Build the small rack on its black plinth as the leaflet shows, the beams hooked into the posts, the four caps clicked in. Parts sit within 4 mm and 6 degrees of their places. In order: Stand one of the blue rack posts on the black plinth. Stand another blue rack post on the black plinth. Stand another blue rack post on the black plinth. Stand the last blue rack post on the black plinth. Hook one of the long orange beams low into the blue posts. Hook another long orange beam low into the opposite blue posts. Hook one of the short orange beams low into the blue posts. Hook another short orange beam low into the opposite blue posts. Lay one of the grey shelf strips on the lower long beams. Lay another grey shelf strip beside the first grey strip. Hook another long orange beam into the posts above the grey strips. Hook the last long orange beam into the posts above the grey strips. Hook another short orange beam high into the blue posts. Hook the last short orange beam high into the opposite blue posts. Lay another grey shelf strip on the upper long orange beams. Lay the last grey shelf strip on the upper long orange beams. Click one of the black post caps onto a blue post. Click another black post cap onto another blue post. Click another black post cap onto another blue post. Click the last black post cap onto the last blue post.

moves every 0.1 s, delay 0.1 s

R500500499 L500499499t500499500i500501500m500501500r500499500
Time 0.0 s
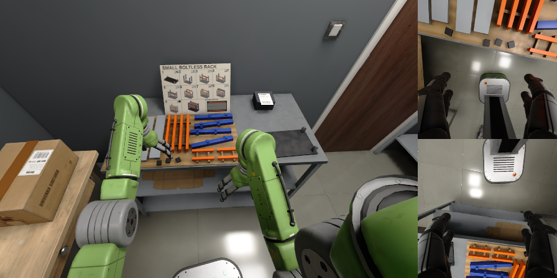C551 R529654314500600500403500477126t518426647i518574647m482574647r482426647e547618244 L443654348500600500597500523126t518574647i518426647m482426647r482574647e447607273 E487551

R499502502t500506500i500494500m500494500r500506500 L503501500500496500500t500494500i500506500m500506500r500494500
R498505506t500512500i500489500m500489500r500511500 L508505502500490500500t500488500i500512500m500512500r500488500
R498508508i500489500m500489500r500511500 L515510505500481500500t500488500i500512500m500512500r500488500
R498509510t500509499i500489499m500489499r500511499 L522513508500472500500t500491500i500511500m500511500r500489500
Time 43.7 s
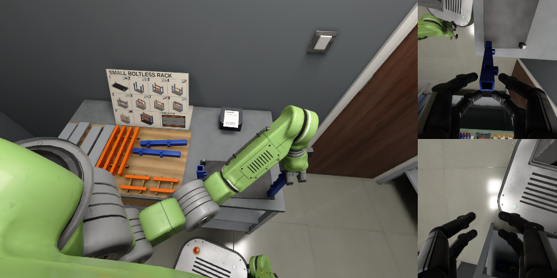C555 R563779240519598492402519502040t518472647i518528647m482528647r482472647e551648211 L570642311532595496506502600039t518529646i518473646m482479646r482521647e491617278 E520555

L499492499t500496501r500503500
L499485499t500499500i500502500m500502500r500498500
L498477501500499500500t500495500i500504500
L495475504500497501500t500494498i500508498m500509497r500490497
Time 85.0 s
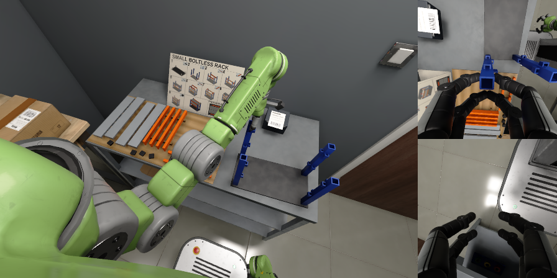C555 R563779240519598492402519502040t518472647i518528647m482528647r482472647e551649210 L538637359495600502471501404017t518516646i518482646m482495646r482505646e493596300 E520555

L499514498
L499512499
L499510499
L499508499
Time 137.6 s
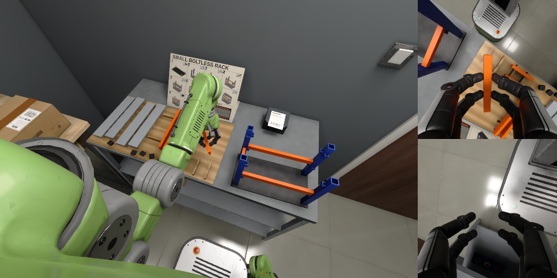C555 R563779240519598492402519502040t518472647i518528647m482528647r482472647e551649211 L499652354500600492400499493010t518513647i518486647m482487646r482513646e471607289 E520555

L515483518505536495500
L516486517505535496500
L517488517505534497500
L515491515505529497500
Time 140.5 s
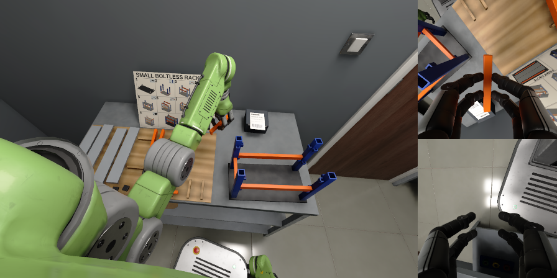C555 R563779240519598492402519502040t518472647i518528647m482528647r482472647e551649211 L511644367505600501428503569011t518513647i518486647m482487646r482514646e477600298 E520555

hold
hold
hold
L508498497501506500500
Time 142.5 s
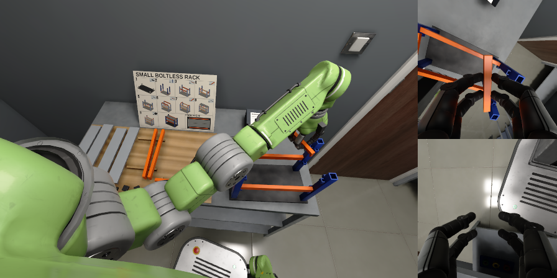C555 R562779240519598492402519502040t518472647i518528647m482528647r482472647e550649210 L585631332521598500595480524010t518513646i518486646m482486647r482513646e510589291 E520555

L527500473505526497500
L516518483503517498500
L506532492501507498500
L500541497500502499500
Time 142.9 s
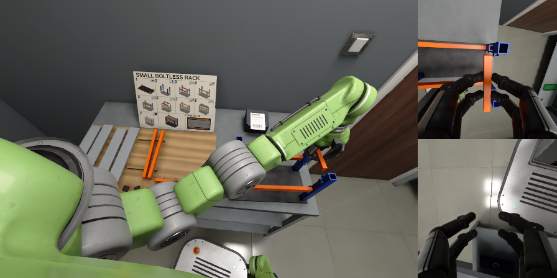C555 R562779240519598492402519502040t518472647i518528647m482528647r482472647e550649211 L594638324523597499597477497010t518513646i518486646m482486647r482513646e513592288 E520555

L498542500
L498542500
L500538500
L502532499
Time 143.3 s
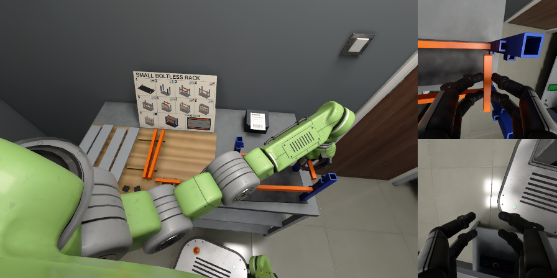C555 R562779240519598492402519502040t518472647i518528647m482528647r482472647e551649211 L594656324523597499597477496010t518513646i518486646m482486647r482513646e513601287 E520555

L503527499
L502520499
L501512500
L500505500t500497499i500506498r500495499
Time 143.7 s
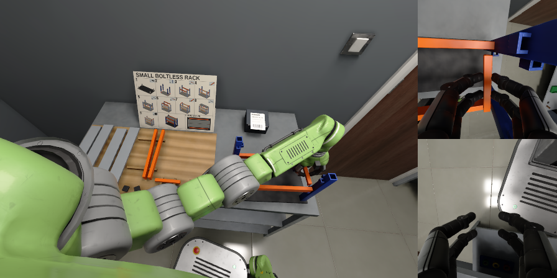C555 R562779240519598492402519502040t518472647i518528647m482528647r482472647e550649211 L596666324523597499597477497010t518513646i518486646m482486647r482513646e514604288 E520555

L499501499500500499500m500505498r500496499
L498500499
hold
hold
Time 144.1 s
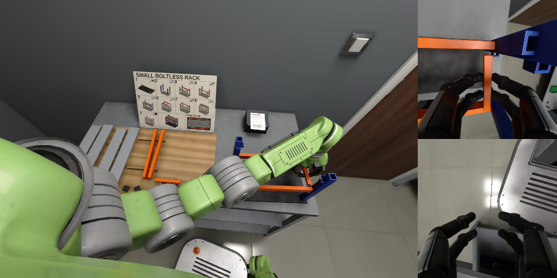C555 R562779240519598492402519502040t518472647i518528647m482528647r482472647e550649211 L596667324523597499597477497011t518513646i518486646m482486647r482513647e513605288 E520555

hold
L499498500
L498498500
hold
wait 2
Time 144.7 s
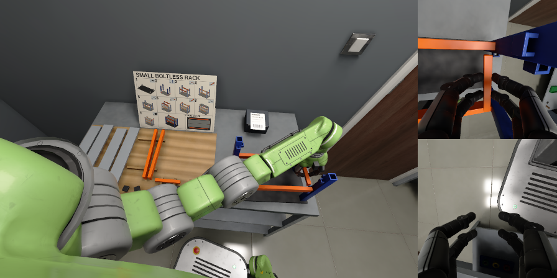C555 R562779240519598492402519502040t518472647i518528647m482528647r482472647e550649211 L596666324523597499597476497011t518513646i518486646m482486647r482513647e513605288 E520555

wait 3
L500500499500503500500
L501501498500506500500
L503501498500508500500
L504501499500507500500
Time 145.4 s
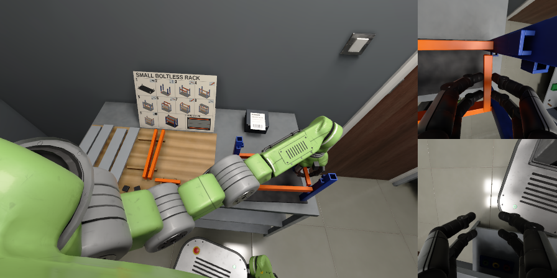C555 R562779240519598492402519502040t518472647i518528647m482528647r482472647e550649211 L597667324523597498597477491011t518513646i518486646m482486647r482513647e515604288 E520555

L503500501500504499500
L502500503
L502500503500499500500
L503499501500498500500
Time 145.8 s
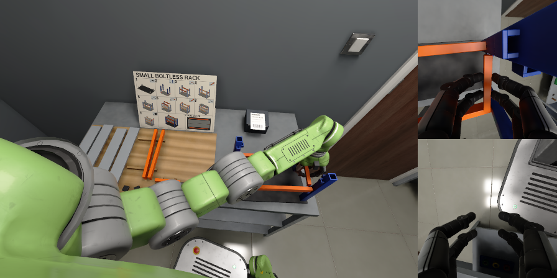C555 R562779240519598492402519502040t518472647i518528647m482528647r482472647e550649211 L598668325523597496596476486011t518513646i518486646m482486647r482513647e517602290 E520555

L504499499500496500500
L505499498501495500500
L506500498501495500500
L506501499500495499500
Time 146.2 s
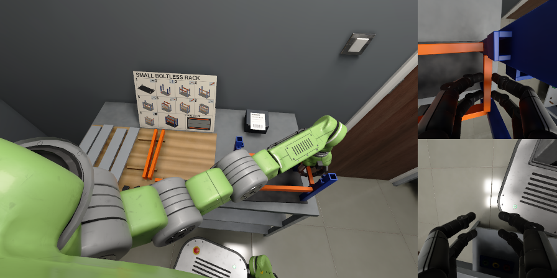C555 R562779240519598492402519502040t518472647i518528647m482528647r482472647e550649211 L601668325523597498597477492011t518513646i518486646m482486647r482513647e519601290 E520555

L503503498
L499505498500499500500
L498505499
L499505499
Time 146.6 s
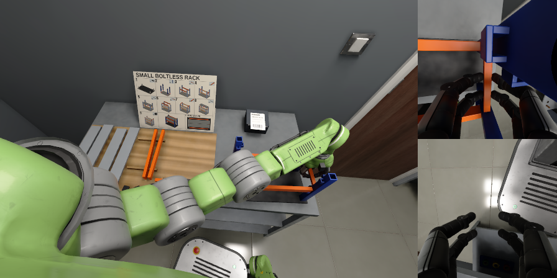C555 R562779240519598492402519502040t518472647i518528647m482528647r482472647e550649211 L602670324523597499597477496011t518513646i518486646m482486647r482513647e519601290 E520555

L499505499
L499505499
L498506499
L498506499
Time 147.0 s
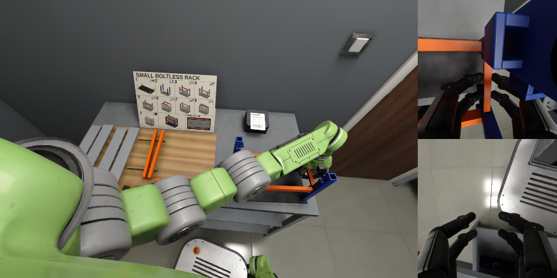C555 R562779240519598492402519502040t518472647i518528647m482528647r482472647e550649211 L603672324523597499597477496011t518513646i518486646m482486647r482513647e520602290 E520555

hold
hold
Lt500498499i500504499m500504499
Lt500499500i500501500m500501500r500498500
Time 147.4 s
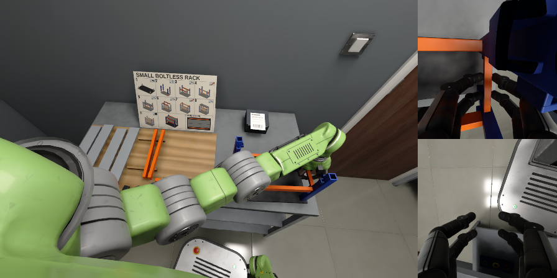C555 R562779240519598492402519502040t518472647i518528647m482528647r482472647e551649211 L603673324523597499597477496011t518513646i518487646m482487646r482514647e520602290 E520555

Lt500501500i500499500m500499500r500501500
Lt500501500m500499500r500501500
Lt500502500i500498500m500498500r500502500
Lt500502500i500497500m500497500r500502500
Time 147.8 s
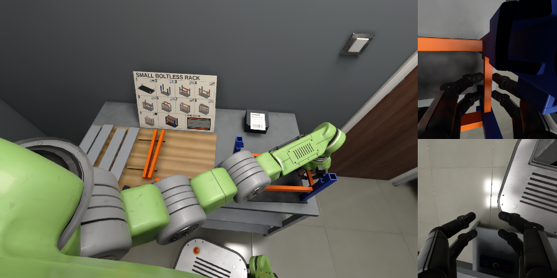C555 R562779240519598492402519502040t518472647i518528647m482528647r482472647e550649211 L603674324523597499597477496014t518515647i518485646m482486646r482515647e520602290 E520555

Lt500505500i500494500m500494500r500506500
Lt500505500
hold
hold
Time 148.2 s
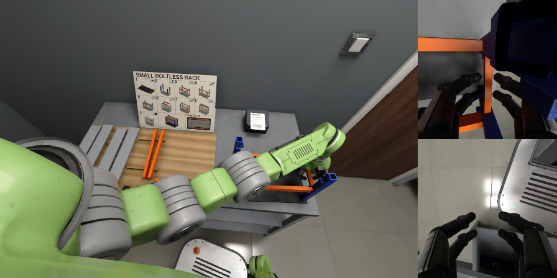C555 R562779240519598492402519502040t518472647i518528647m482528647r482472647e550649211 L602674324523597499597477496024t518520647i518480646m482480647r482520647e520602290 E520555

L499498500
L499492500
L498483500
L498470499
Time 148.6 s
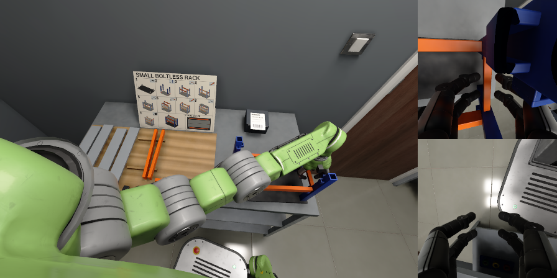C555 R562779240519598492402519502040t518472647i518528647m482528647r482472647e550649211 L602670325523597499597477496025t518521647i518479646m482479647r482521647e519601290 E520555

L499459499e500484500
Re500498503 L499449499e501476500
L499443499e502478501
L498443500e503481503
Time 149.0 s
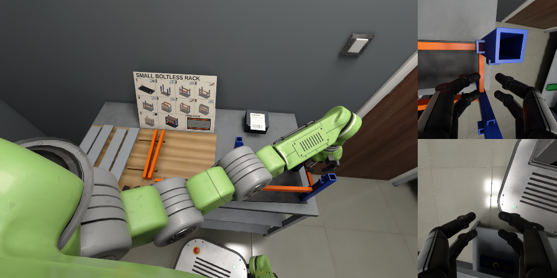C555 R562780240519598492402519502040t518472647i518528647m482528647r482472647e550649212 L603650324524597499597476496025t518521647i518479646m482479647r482521647e519595289 E520555

L495448504500498501500t500502500i500497500m500497500r500502500e503479504
Re500501498 L487462514499494501500t500508500i500492500m500492500r500508500e498481508
L478477526498489501500t500513500i500486500m500486500r500513500
L468493537498485502500t500514500i500486500m500486500r500514500
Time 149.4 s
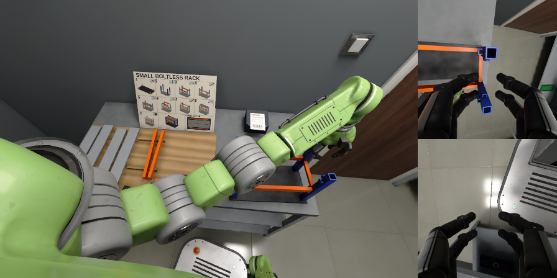C555 R562779240519598492402519502040t518472647i518528647m482528647r482472647e550649211 L597633331523597500597477505039t518528647i518473647m482473647r482527647e517588293 E520555

L460503544498482502500
L456508546498480502500r500505499
L454508544498479502500
L452509541498479501500
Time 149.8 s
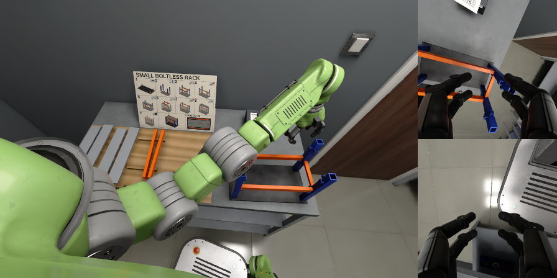C555 R562779240519598492402519502040t518472647i518528647m482528647r482472647e551649211 L580636350520598503592480534057t518537647i518464646m482464647r482537647e509591300 E520555

L450509539498479501500
L448509537498479502500
L447509535498479502500
L445509532498479502500
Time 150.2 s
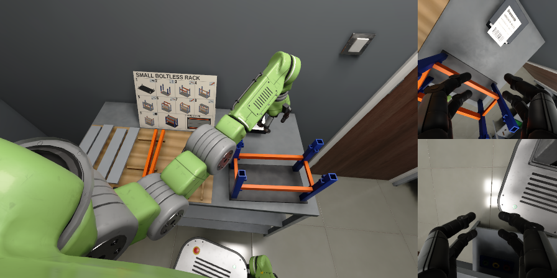C555 R563779240519598492402519502040t518472647i518528647m482528647r482472647e551649211 L557640367518598506577483562058t518537647i518463646m482463647r482537646e498596306 E520555

L443509530498479501500
L442509527498479501500
L441509524498478502500e475506506
L439509520498478502500e474505505
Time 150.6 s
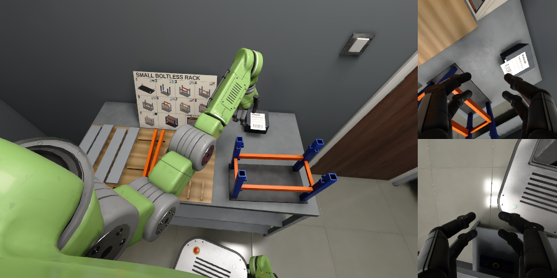C555 R563779240519598492402519502040t518472647i518528647m482528647r482472647e551649211 L532645380514599508553486584058t518537647i518463646m482463647r482537646e487600309 E520555

L439510517498478501500e474507504
L439509515498478501500
L438509512498478501500
L437510508498477501500
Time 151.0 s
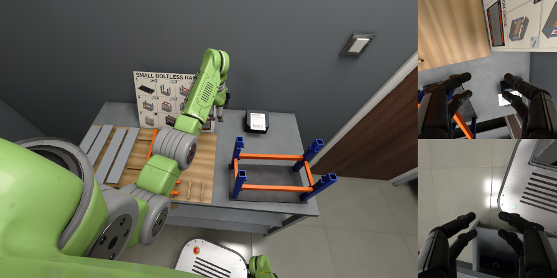C555 R563780240519598492402519502040t518472647i518528647m482528647r482472647e551649211 L505649387510599509522489597058t518537647i518463646m482463647r482537646e475604310 E520555

L437510505498477501500
L436509502498477501500
L436509499497477501500
L437509495497476501500
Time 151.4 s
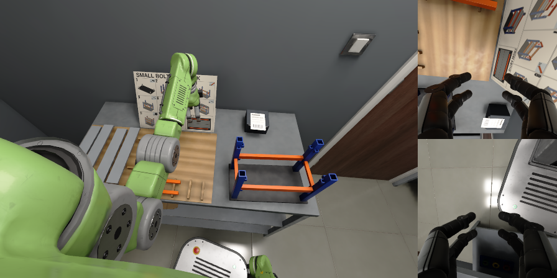C555 R563779240519598492402519502040t518472647i518528647m482528647r482472647e551649211 L477654388507599508487493599058t518537647i518463646m482463647r482537646e464608308 E520555

L438510492498476501500
L438510488498476501500
L439510485498476501500
L440510482498475501500
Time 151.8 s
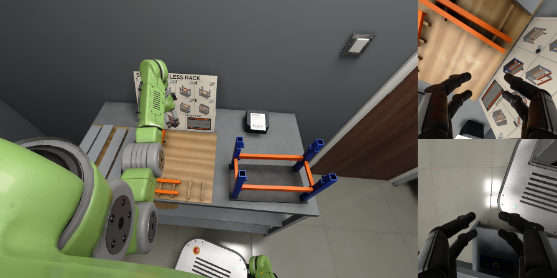C555 R563779240519598492402519502040t518472647i518528647m482528647r482472647e551649211 L450658383504600507452496587058t518537647i518463646m482463647r482537646e454612304 E520555

L441510478497475501500
L442510474497475501500e481505486
L444510472498475501500e482505485
L445510468498475501500e483507484
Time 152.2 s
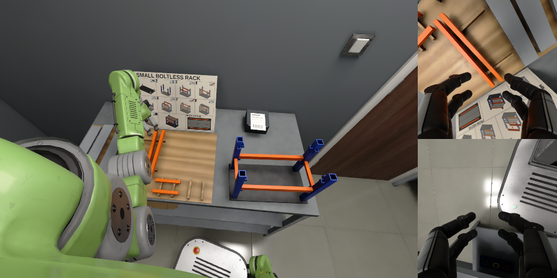C555 R563780240519598492402519502040t518472647i518528647m482528647r482472647e551649212 L424663373502600505422498563058t518537647i518463646m482463647r482537646e445616298 E520555

L447510465497475501500e484508484
L452510463497475500500e486507484
L457509464498476500500e488506484
L463508466498479501500e491506485
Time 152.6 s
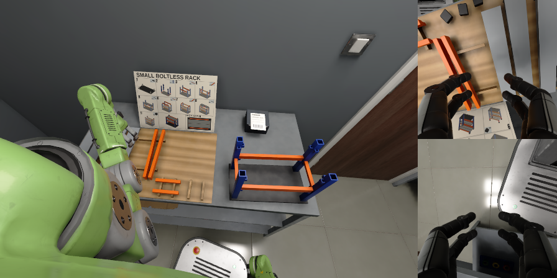C555 R563779240519598492402519502040t518472647i518528647m482528647r482472647e551649211 L402668358501600502404500530058t518537647i518463646m482463647r482537646e439619291 E520555

L470508471498482501500e493505489
L481513484499488501500
L490518497499493501500
L497516504
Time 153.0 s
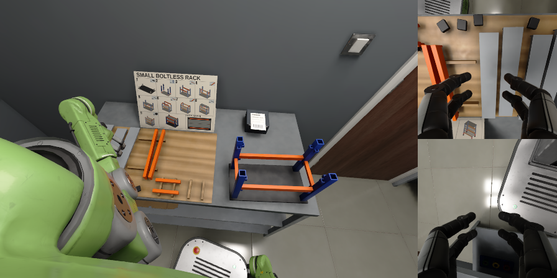C555 R563779240519598492402519502040t518472647i518528647m482528647r482472647e551649212 L393674351500600500401500510058t518537647i518463646m482463647r482537646e437621288 E520555

L500511505500499500500
L501506503
hold
hold
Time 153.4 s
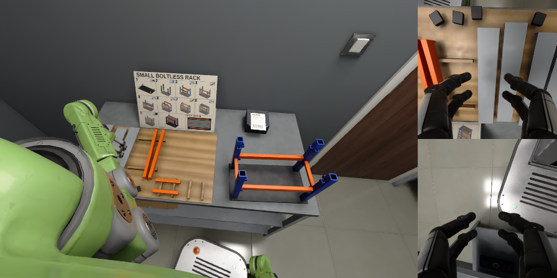C555 R563779240519598492402519502040t518472647i518528647m482528647r482472647e551649211 L393677352500600500400500509058t518537647i518463646m482463647r482537646e436622289 E520555

hold
hold
hold
L502499499
hold
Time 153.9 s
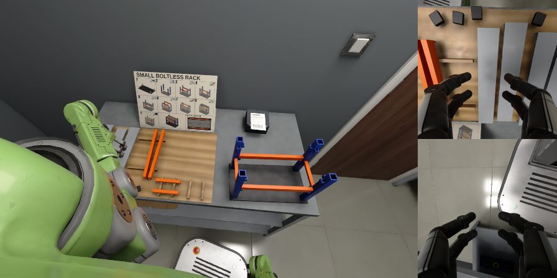C555 R563779240519598492402519502040t518472647i518528647m482528647r482472647e551649211 L393677352500600500400500509058t518537647i518463646m482463647r482537646e436623289 E520555

hold
L501499498
hold
hold
hold
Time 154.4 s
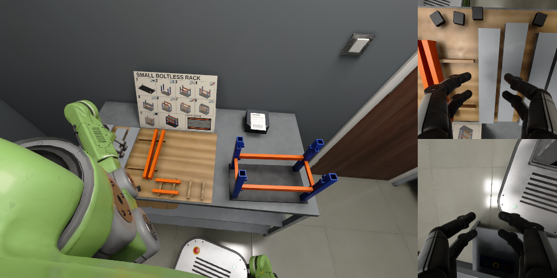C555 R563779240519598492402519502040t518472647i518528647m482528647r482472647e551649211 L393677352500600500400500509058t518537647i518463646m482463647r482537646e436623289 E520555

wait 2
L501505504
L502512510
L504518516
L504521518
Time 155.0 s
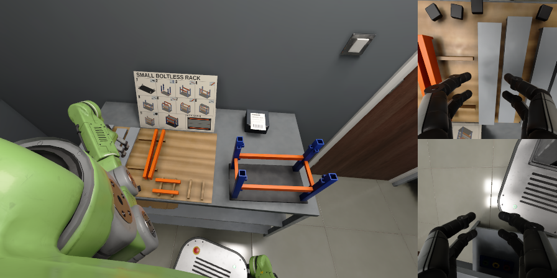C555 R563779240519598492402519502040t518472647i518528647m482528647r482472647e551649211 L394682356501600499400501509058t518537647i518463646m482463647r482537646e435624292 E520555

L503520518
L503518515501500501500
L503516510
L502515505
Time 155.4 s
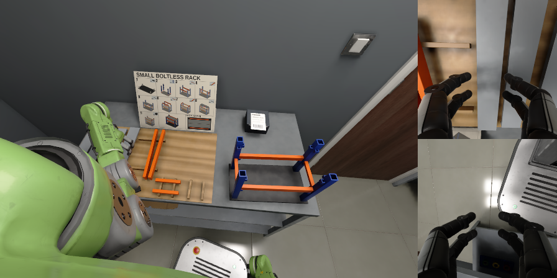C555 R563779240519598492402519502040t518472647i518528647m482528647r482472647e551649211 L395691363500600499400500509058t518537647i518463646m482463647r482537646e434624297 E520555

L501512501
L501509499
L504504498
L507501498
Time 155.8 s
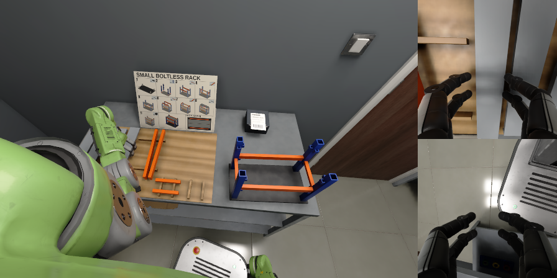C555 R563779240519598492402519502040t518472647i518528647m482528647r482472647e551649211 L396695363500600500400500509058t518538647i518463646m482463647r482537646e435626297 E520555

L509500498
L508500498t500499500
L503499498r500499501
L499497499
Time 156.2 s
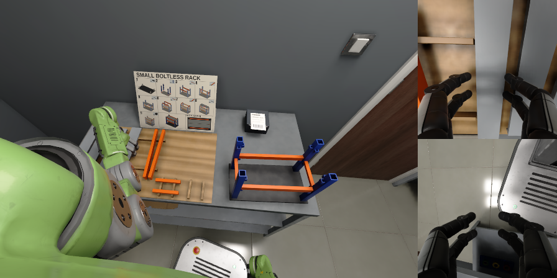C555 R563779240519598492402519502040t518472647i518528647m482528647r482472647e551649211 L398695363499600500400499509058t518538647i518463646m482463647r482538646e436627296 E520555

L496499500
L495501500
L497503499
L500504499
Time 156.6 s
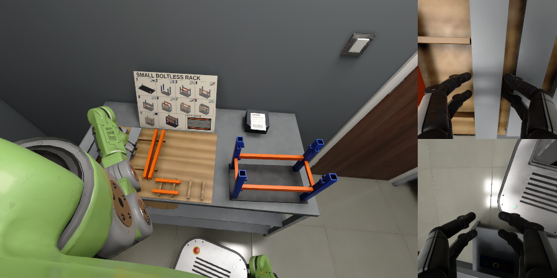C555 R563779240519598492402519502040t518472647i518528647m482528647r482472647e551649211 L396696363500600500400500509058t518537647i518463646m482463647r482537647e435626297 E520555

Lr500500499
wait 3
Lt500497500i500503500m500503500r500497500
Lt500495500i500505500m500505500r500495500
Lt500495500
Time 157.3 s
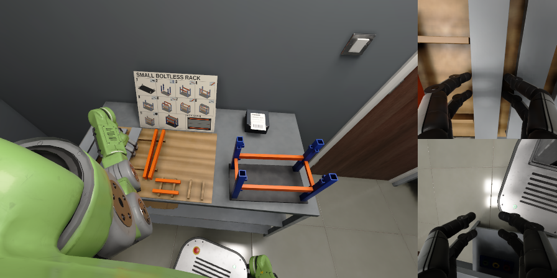C555 R563779240519598492402519502040t518472647i518528647m482528647r482472647e551649211 L396697363500600500400500509055t518536647i518464646m482464647r482536646e435626297 E520555

Lt500495500i500500501m500501500r500499500
Lt500497499i500505499m500505499r500496499
Lt500493498i500511498m500510498r500490498
L500498499t500490497i500516496m500516496r500486497
L497494499i500515497m500515497
L495488499t500491498
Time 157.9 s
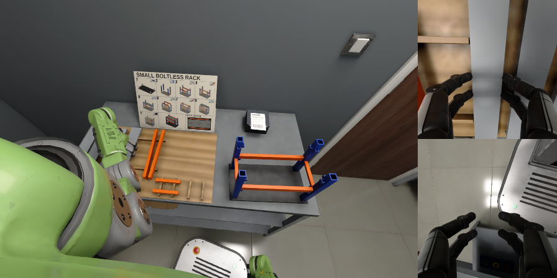C555 R563779240519598492402519502040t518472647i518528647m482528647r482472647e551649211 L396696363500600500400500509050t518533646i518466646m482466646r482533646e435626297 E520555

L495481499
L496475499
L502469500500501500500
L510466502500503500500
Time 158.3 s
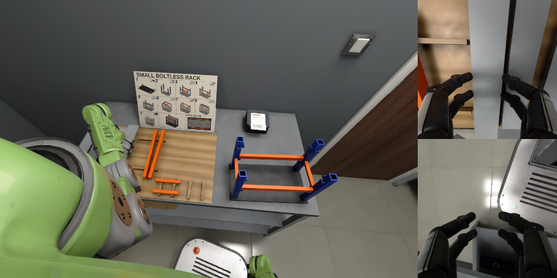C555 R563779240519598492402519502040t518472647i518528647m482528647r482472647e551649211 L394688363500600500400500509050t518533646i518466646m482467646r482533646e435623297 E520555

L525470507499506500500
L539476511499509500500
L548479513498511500500
L551480512498512500500
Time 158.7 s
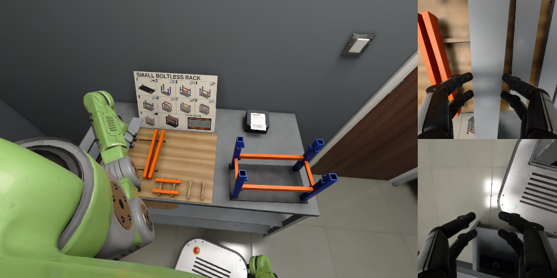C555 R563779240519598492402519502040t518472647i518528647m482528647r482472647e551649211 L407676367499600500402499519050t518533646i518466646m482467646r482533646e441621298 E520555

L553480510499512500500
L553480507499512499500
L552479505498513499500e519488503
Re500500500 L552479503498513499500e519486503
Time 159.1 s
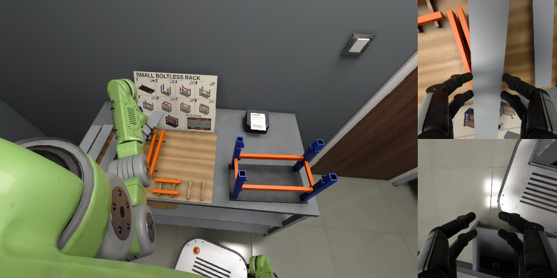C555 R563779240519598492402519502040t518472647i518528647m482528647r482472647e551649211 L429668372499600498407500537050t518533646i518466646m482467646r482533646e449617299 E520555

L553479502499512500500e519488502
L553480499498513500500e519489502
Re500501499 L552478498498513499500e519485502
L552478496498513499500
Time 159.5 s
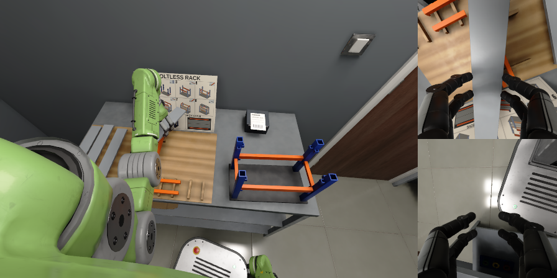C555 R563780240519598492402519502040t518472647i518528647m482528647r482472647e551649211 L452660372498600496416500555050t518533646i518466646m482467646r482533646e457612300 E520555

L552478493499513500500
L552478492499513500500
L551479490499513499500e519480498
Re500500501 L550478488499513499500e519478498
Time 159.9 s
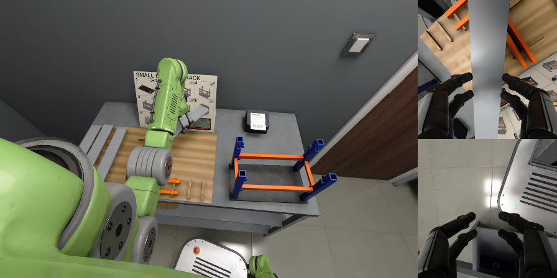C555 R563779240519598492402519502040t518472647i518528647m482528647r482472647e551648212 L474650370497600495429501570050t518533646i518466646m482467646r482533646e466604299 E520555

L550479486499513500500e519482498
L550480485499514500500e520484498
Re500501499 L549480483499514500500e520485498
L549481482499513499500
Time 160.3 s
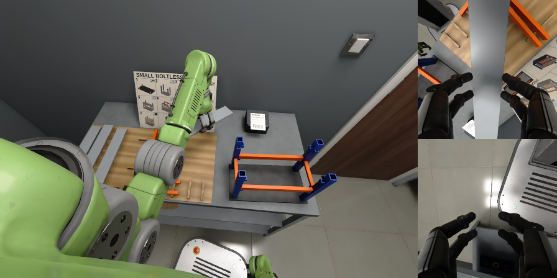C555 R563780240519598492402519502040t518472647i518528647m482528647r482472647e551649211 L496642364495600494445502583050t518533646i518466646m482467646r482533646e474598297 E520555

L549481480499513499500
L548481479500513499500
L548483477500513499500
L547485475500513499500
